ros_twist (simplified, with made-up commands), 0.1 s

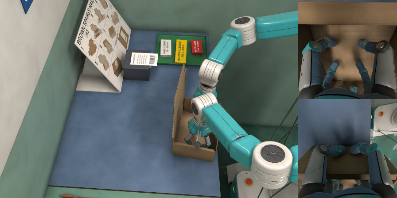R 487 -68 807, 1 0 -100, -57 82 0, 20, tips 0 -15 120, 16 0 118, 0 18 119, -18 0 119. L 507 61 797, -2 -7 -100, 81 59 -6, 58, tips 0 36 123, 36 0 123, 0 -36 123, -36 0 124. Base. Camera 641 736 1821, 5 -64 -77, -100 -7 0

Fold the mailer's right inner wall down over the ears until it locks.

right_twist: {linear: {x: 0.000, y: 0.000, z: 0.000}, angular: {x: 0.00, y: 0.00, z: 0.00}}
right_gripper: {position: 0.003}
right_thumb: {thumb_x: 0.000, thumb_y: -0.061, thumb_z: 0.041}
right_index: {index_x: 0.048, index_y: 0.000, index_z: 0.024}
right_middle: {middle_x: 0.000, middle_y: 0.075, middle_z: 0.045}
right_ring: {ring_x: -0.064, ring_y: 0.000, ring_z: 0.044}
left_twist: {linear: {x: 0.000, y: 0.000, z: 0.000}, angular: {x: 0.00, y: 0.00, z: 0.00}}
left_gripper: {position: 0.060}
left_thumb: {thumb_x: 0.000, thumb_y: 0.000, thumb_z: 0.000}
left_index: {index_x: 0.000, index_y: 0.000, index_z: 0.000}
left_middle: {middle_x: 0.000, middle_y: 0.000, middle_z: 0.000}
left_ring: {ring_x: 0.000, ring_y: 0.000, ring_z: 0.000}
cmd_vel: {linear: {x: 0.000, y: 0.000}, angular: {z: 0.00}}
